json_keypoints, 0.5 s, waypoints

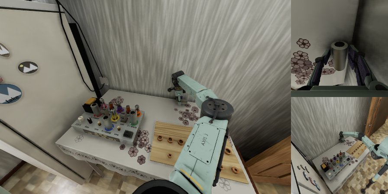R 935 -26 32, 21 -22 -95, 98 11 19, 53. Base. Head 20 38. Camera 237 30 565, 74 27 -62, 34 -94 0
{"arm": {"points": [910.5, 0.4, 146.0, 899.8, -30.2, 24.8, 971.0, -22.3, 38.5]}, "base": [0.0, 0.0, 0.000], "head": [0.350, 0.663]}

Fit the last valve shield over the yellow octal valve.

{"arm": {"points": [909.9, 0.1, 145.9, 910.6, -29.1, 26.7, 960.2, -23.6, 36.5]}, "base": [-0.1, 0.2, 0.000]}
